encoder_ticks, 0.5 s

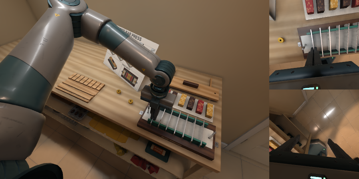R joints 97 85 -91 122 -87 94 -83, 431 -491 126, 0 0 -100, -87 -49 0, 128. L joints 106 17 -115 121 -86 65 89, 460 26 55, 0 0 -100, -18 -98 0, 3. Torso joints 696. Base. Camera 132 21 563, 67 20 -72, 29 -96 0
3152,3016,1007,3431,1063,3120,1106,128,3256,2239,740,3422,1066,2787,3066,3,696,0,0,2048

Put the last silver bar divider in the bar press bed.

3152,3016,1007,3430,1063,3120,1106,128,3255,2239,740,3419,1067,2788,3063,20,696,0,0,2048
